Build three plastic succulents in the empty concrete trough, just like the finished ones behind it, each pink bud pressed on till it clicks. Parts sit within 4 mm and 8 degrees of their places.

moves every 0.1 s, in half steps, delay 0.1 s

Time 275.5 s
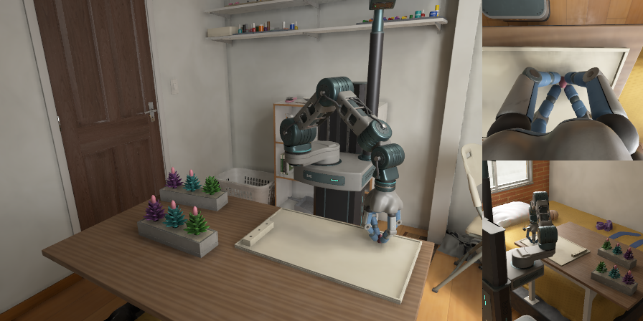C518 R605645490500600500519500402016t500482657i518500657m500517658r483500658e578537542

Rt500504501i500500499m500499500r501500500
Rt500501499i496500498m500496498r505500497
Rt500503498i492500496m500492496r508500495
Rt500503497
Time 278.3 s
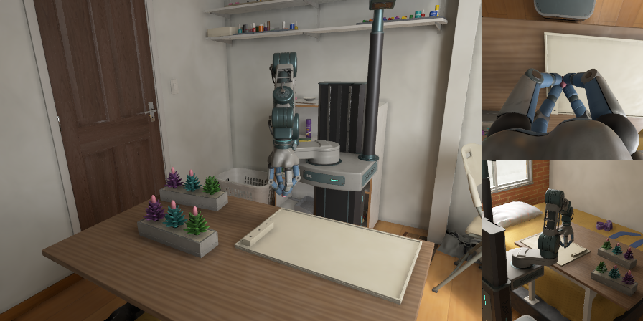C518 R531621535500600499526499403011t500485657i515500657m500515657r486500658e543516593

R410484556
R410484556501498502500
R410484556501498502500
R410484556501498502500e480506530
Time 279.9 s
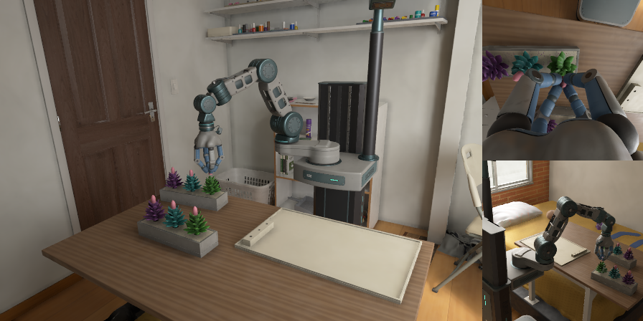C518 R464613577500600500532500405011t500485657i515500657m500515657r486500658e522521611

hold
hold
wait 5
R503502501
R503506501
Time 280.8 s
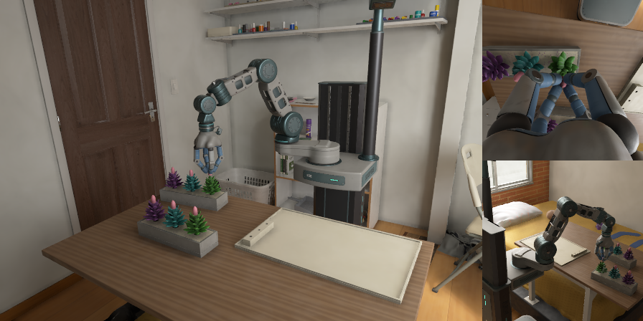C518 R463613577500600500532500405011t500485657i515500657m500515657r486500658e521521611

R503508501
R500510500
R500510500
R500510500
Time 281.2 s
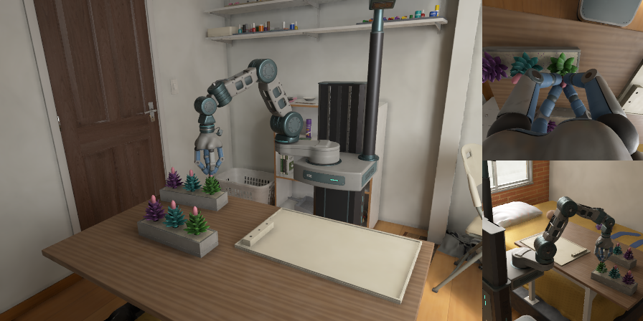C518 R464615577500600500532500405011t500485657i515500657m500515657r486500658e521521611

R500510500
R500508500
hold
hold
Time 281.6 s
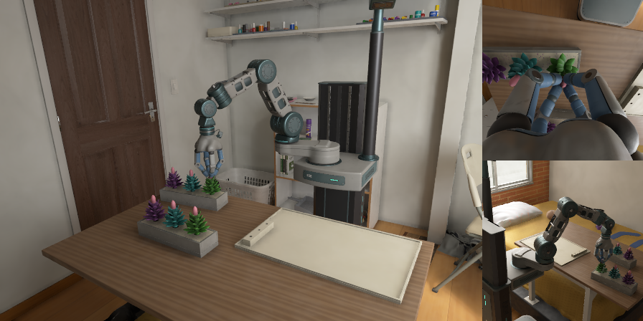C518 R464617577500600500532500405011t500485657i515500657m500515657r486500658e520521610

R500500500
hold
R500502500t500504498i492500496m500491495r509500495
R500508500t500508496i485500492m500484491r516500491
R500514500t500513493i478500487m500477486r523500486
R500520500
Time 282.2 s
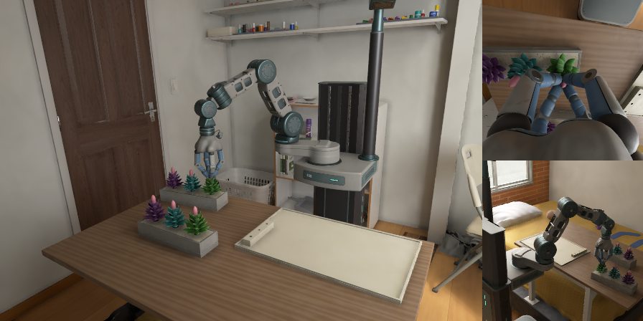C518 R464617577499600500532500405010t500485656i515500657m500514657r486500657e520522610

R500524500
R501526502
R501530502
hold
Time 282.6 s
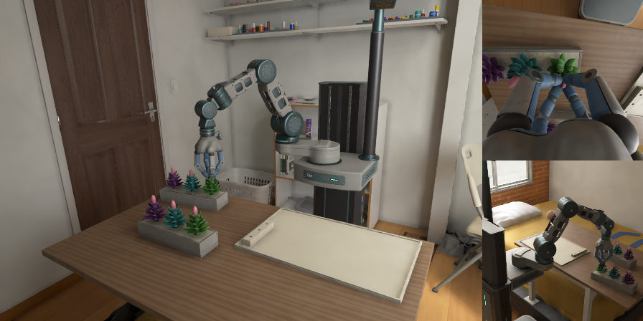C518 R464618577499600500532500405009t500486656i514500656m500514657r487500657e520522610

R501528502501502497500
R503520501
R503512501501500497500
R500504500
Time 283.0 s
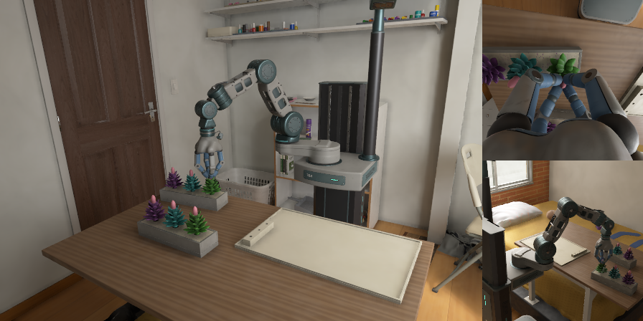C518 R464618577499600499531500405009t500486656i514500656m500514656r487500657e520522610

R500496500
R500490500
R500486500
R500488500
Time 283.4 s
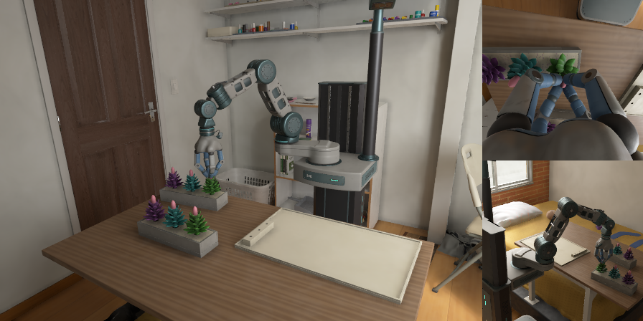C518 R464617577500600500532500405009t500486656i515500657m500513657r487500657e520521610

hold
hold
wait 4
R501506502t500509495i483500491m500483491r518500490
R501512502t500507497i486500494m500487494r514500493
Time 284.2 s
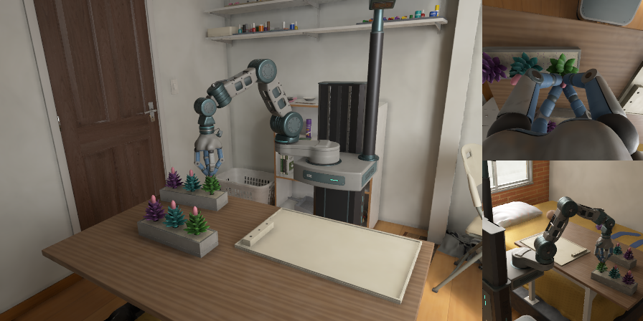C518 R464615577500600500532500405009t500486656i515500657m500513657r487500657e521521610

Rt500505498i489500495m500489495r512500495
Rt500504498i492500496m500492496r508500496
Rt500502499i497500498m500497498r503500498
Rt500499499i501500499m500501499r499500499
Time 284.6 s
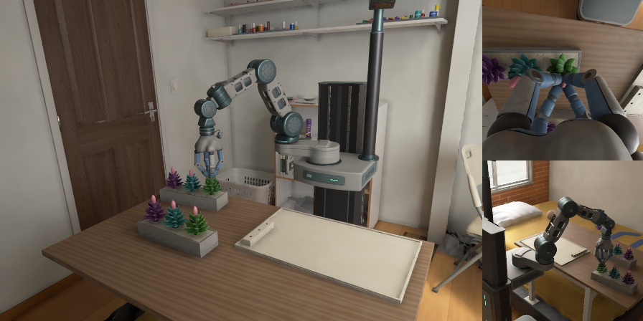C518 R464617577500600500532500405010t500485656i515500657m500514657r486500658e520521610

Rt500497499i503500499m500503499r497500499
Rt500495500i505500500m500505500r496500500
Rt500494501i506500500m500507500r493500500
hold
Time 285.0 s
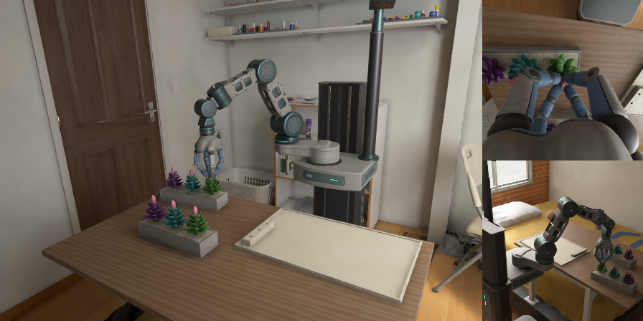C518 R464617577500600500532500405018t500481656i519500657m500518657r483500657e520521610

Rt500498501
hold
hold
R500484500
R499466503t500493500i506500500m500506500r494500500
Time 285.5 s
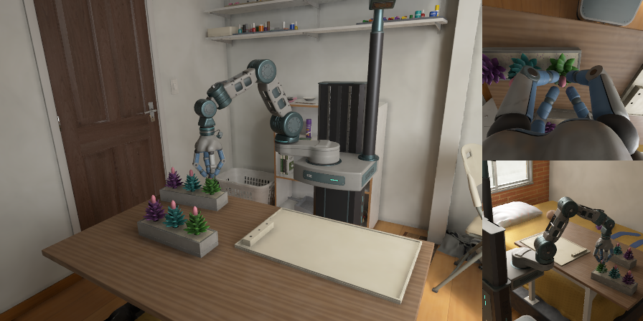C518 R464617577500600500532500405025t500478657i523500657m500523657r477500657e520521610

R496448521t500481500i518500500m500518500r482500500
R490436543t500470500i529500500m500529500r471500500e516494532
R483434567t500464500i537500500m500537500r463500500
R478438584t500465500i538500500m500538500r462500500
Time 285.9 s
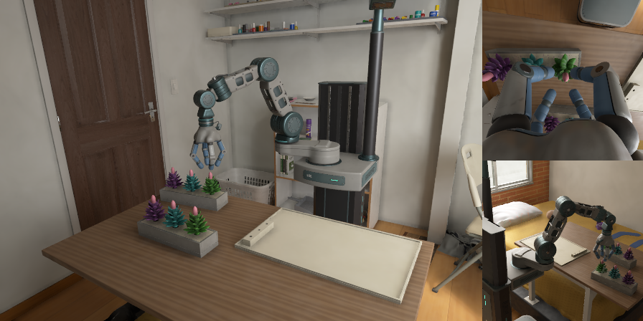C518 R463607581500600500532500405057t500461658i537500657m500537657r463500658e524520614

R477444589
R475448590
R478454584
R482462570i502500500m500502500
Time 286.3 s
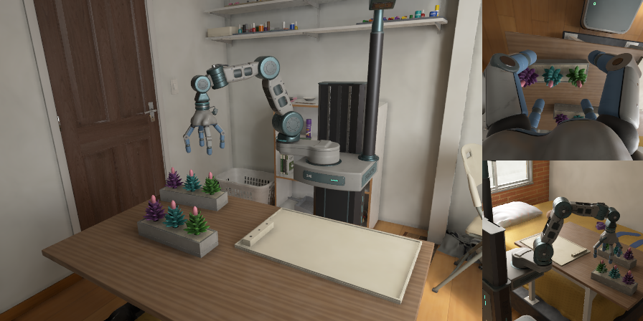C518 R458594600500600499532500405127t500427658i573500658m500573658r427500658e526518623

R487472551t500499500
R491482533
R495490516
hold
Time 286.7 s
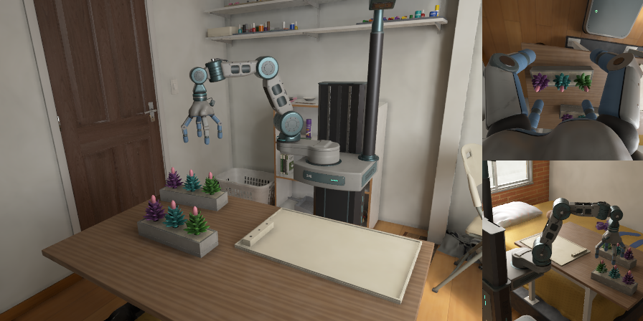C518 R455587612500600499532500405130t500426658i575500657m500575658r426500658e525519627

hold
hold
hold
hold
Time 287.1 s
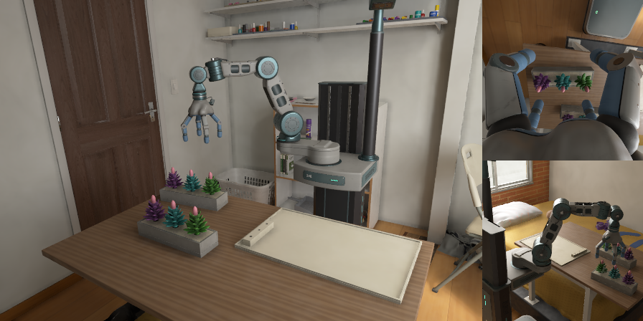C518 R455587613500600500532500405130t500426658i575500657m500575658r426500658e525519627

hold
hold
hold
hold
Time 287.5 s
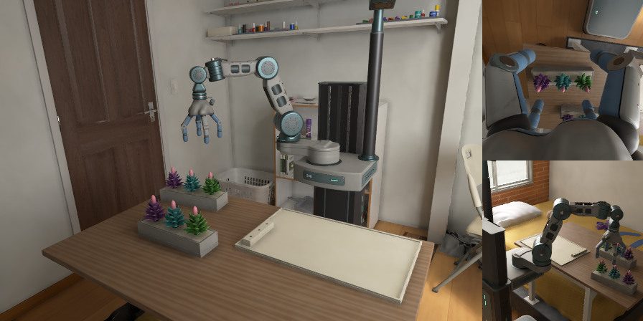C518 R455587612500600500532500405130t500426658i575500657m500575658r426500658e525519627

hold
hold
hold
hold
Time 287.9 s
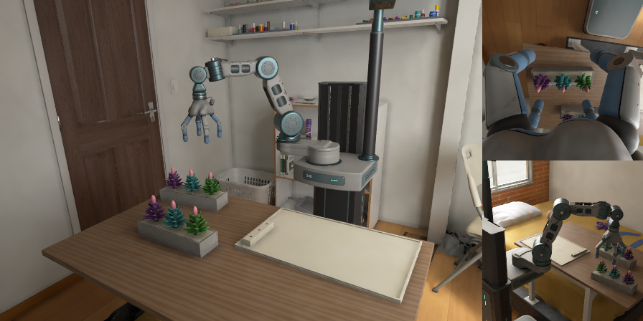C518 R455587612500600500532500405130t500426658i575500657m500575658r426500658e525519627

done
